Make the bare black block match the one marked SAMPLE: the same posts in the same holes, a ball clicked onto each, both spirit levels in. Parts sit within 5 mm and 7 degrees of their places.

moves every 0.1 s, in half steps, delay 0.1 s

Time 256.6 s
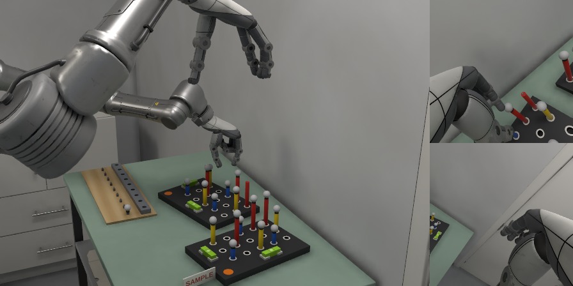C521 R504558483500600500592500539104t509490633i525612635m507613635r489613631e444557414 L506662631501600501404501472015t515471634i516427636m507453577r489456570e398617653

L387520482m500500502
L388524481
L390526480498502503500m500500501e427524531
L390526480e426520530
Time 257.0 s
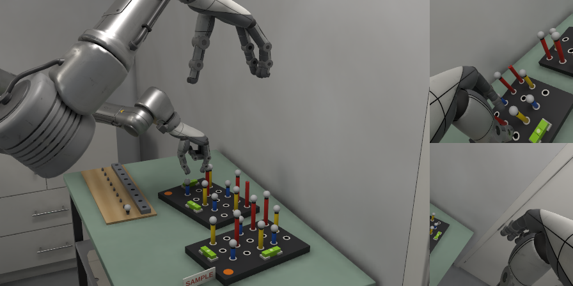C521 R504558483500600500592500539104t509490633i525612635m507613635r489613631e444557414 L482666627501600500404501473015t515471634i516427636m507453579r489457571e382624663

L389530482499502502500e424522524
L388532483
L389532482
L389534482501502503500
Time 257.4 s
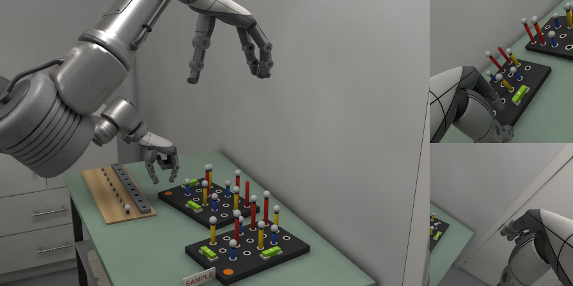C521 R504558483500600500592500539104t509490633i525612635m507613635r489613631e444557413 L463671623501600500404501474015t515471634i516427636m507453580r489457571e364629668

L396538483
L404540484499502502500e429516506
L426538487
L456532492
